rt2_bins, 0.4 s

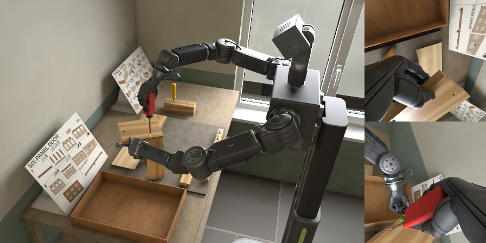R 624 22 1280, 0 5 -100, 64 76 4, 33, tips -2 19 102, 21 62 105, 5 68 105, -13 65 103, -23 61 92. L 709 68 1090, 52 -85 0, 0 0 100, 9, tips 13 -29 104, 20 -51 105, 5 -51 105, -8 -36 47, -18 -35 43. Base. Camera 134 1249 2134, 22 -78 -58, -96 -28 2

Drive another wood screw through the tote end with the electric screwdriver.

0 128 128 124 128 128 128 198 128 128 128 128 128 128 128 128 128 128 128 128 128 128 128 128 128 128 128 128 128 255 127 128 129 128 128 128 128 128 128 128 128 128 128 128 128 128 128 128
